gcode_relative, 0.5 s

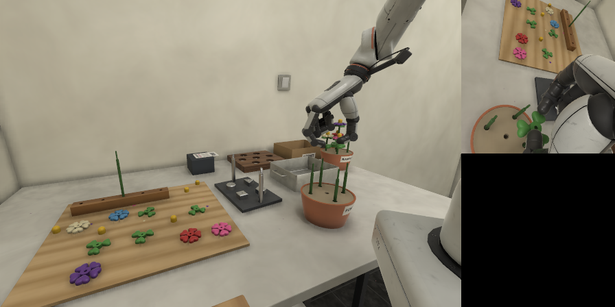R 255 -339 217, -12 3 -99, 93 34 -10, 15, tips 25 41 154, 24 91 157, 9 64 89, -14 61 79, -31 60 72. Base. Camera 290 298 365, 37 -89 -27, -92 -38 -1

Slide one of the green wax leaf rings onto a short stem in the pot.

G91 G1 X-30.0 Y-20.4 Z-0.2 A-1.4 B-7.1 C-1.2 S0.0
